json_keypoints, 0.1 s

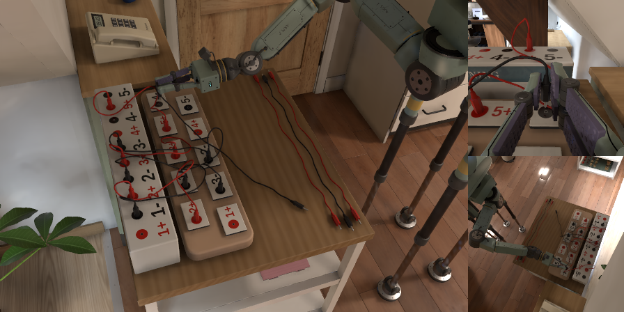R 903 -225 101, 99 3 -10, 3 -100 -1, 11. Base. Camera 1041 749 920, -23 -62 -75, -95 30 4
{"arm": {"points": [783.4, -228.3, 112.5, 902.3, -209.1, 100.7, 903.2, -239.9, 100.4]}, "base": [0.0, 0.0, 0.000]}

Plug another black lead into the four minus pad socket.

{"arm": {"points": [783.8, -227.7, 107.2, 902.9, -213.9, 95.1, 903.5, -233.9, 94.9]}}
